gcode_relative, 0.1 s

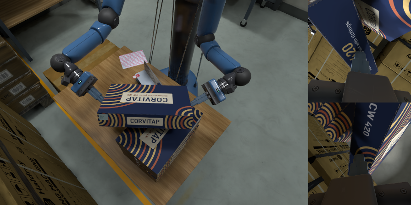R 652 54 1015, 1 92 -38, -87 19 45, 0. L 450 357 1011, 86 -46 -24, 34 85 -40, 0. Base. Camera 850 471 1694, -40 -31 -86, -59 80 -1

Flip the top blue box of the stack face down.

T1 G91 G1 X-0.9 Y-5.3 Z5.0 A2.4 B-2.7 C0.7 S0.0
T2 G91 G1 X3.6 Y-2.5 Z4.4 A1.5 B-3.3 C-1.9 S0.0
